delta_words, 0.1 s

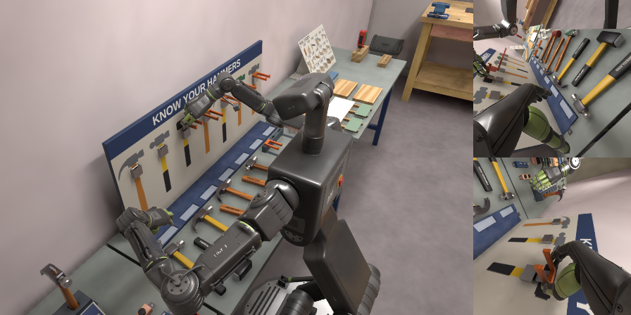R -208 803 1254, -55 76 34, -53 0 -85, 40, tips 15 19 124, 23 74 126, 6 74 125, -10 43 56, -22 42 50. L -294 982 822, -26 94 23, -67 0 -74, 96, tips 15 12 123, 21 -106 124, 4 -106 125, -13 -107 122, -28 -104 102. Base. Camera 1186, -1 62 78, 100 2 0

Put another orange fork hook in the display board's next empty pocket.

R left 1 down 13 away 1 tipaway 0 close 15t503529492i498484497m500486496r500499500l500500500 L right 0 tipaway 0 B500500500
